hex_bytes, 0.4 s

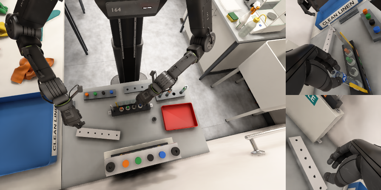R -249 637 111, 0 100 0, 37 0 -93, 16, tips 13 25 104, 20 54 105, 5 54 105, -8 34 56, -18 33 50. L 43 681 235, -3 100 2, 86 1 52, 12, tips 12 -26 104, 20 -51 106, 5 -52 105, -9 -36 47, -17 -33 45. Base. Camera 829, 7 93 36, 100 -8 0

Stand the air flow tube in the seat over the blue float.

800800800800800800CCB8008008008008008008008008008008008008008008007F780685A800800800FEF800800800800800800800800800800800800800800800800800800
